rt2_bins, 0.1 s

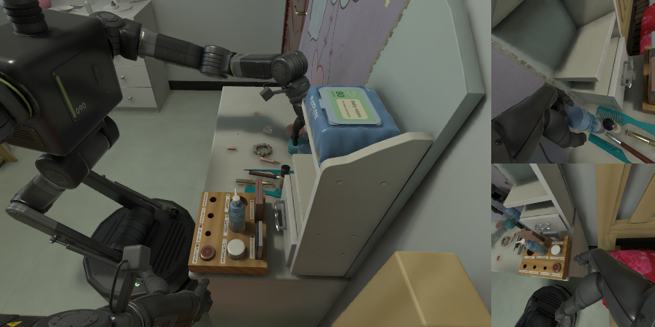R 446 -351 164, -41 67 -62, 87 7 -49, 96, tips 15 -12 123, 21 106 124, 4 106 125, -13 107 122, -28 104 102. L 666 61 151, 0 0 -100, -82 58 0, 41, tips 15 -8 125, 15 -85 126, 7 -44 74, -10 -40 66, -22 -39 60. Base. Camera 608 -510 639, -14 69 -71, 98 20 0

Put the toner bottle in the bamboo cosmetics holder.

0 128 128 128 128 128 128 0 128 128 128 128 128 128 128 128 128 128 128 128 128 128 128 128 128 126 128 128 128 158 128 128 128 128 129 128 128 128 128 128 128 128 128 128 128 128 128 128
